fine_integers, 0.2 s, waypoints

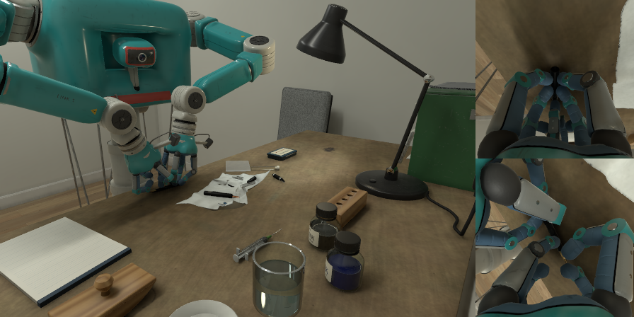R 316 -96 21, -6 47 -88, 12 -87 -47, 6, tips 0 0 123, 19 0 91, 0 19 91, -19 0 91. L 320 -48 15, -3 -24 -97, 78 61 -18, 11, tips 0 13 122, 12 0 121, 0 -12 121, -12 0 121. Camera 930 -500 315, -63 72 -31, 75 66 -1
31588,-9602,2090,-26414,-1745,368,612,0,-6,12328,1922,0,9088,0,1946,9076,-1916,0,9077,31961,-4794,1528,13148,27480,-3550,1112,0,1284,12166,1224,0,12142,0,-1168,12076,-1196,0,12076

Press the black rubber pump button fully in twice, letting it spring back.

31586,-9343,2633,-26425,-1739,375,629,0,49,12284,1868,0,9170,0,1926,9125,-1852,0,9131,31935,-4730,1396,13152,27499,-3527,0,0,1052,12070,761,0,11938,0,-882,11944,-912,0,11963
